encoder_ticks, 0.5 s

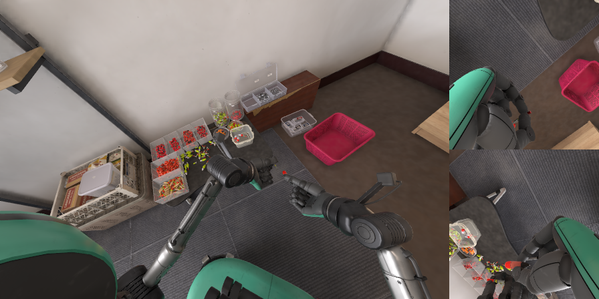R joints 15 11 -23 122 28 -66 134, 496 25 243, 41 90 -15, 6 -19 -98, 0, tips 15 37 124, 16 57 125, 6 45 63, -10 43 56, -22 41 51. L joints 15 10 -16 128 17 -76 151, 532 70 253, 67 -68 -31, 13 -30 94, 0, tips 18 -38 106, 19 -52 108, 7 -45 63, -10 -43 56, -22 -42 51. Torso joints 9. Camera 295 39 712, 44 38 -82, 37 -90 -22
2221,2175,1785,3437,2371,1301,3575,0,15,37,124,16,57,125,6,45,63,-10,43,56,-22,41,51,2224,2165,1870,3501,2237,1178,3768,0,18,-38,106,19,-52,108,7,-45,63,-10,-43,56,-22,-42,51,9

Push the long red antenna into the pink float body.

2221,2175,1785,3437,2371,1301,3575,0,17,48,121,18,47,122,6,45,63,-10,42,56,-21,41,51,2240,2150,1848,3458,2214,1211,3761,1,18,-43,104,20,-46,104,7,-45,63,-10,-43,56,-21,-41,51,9
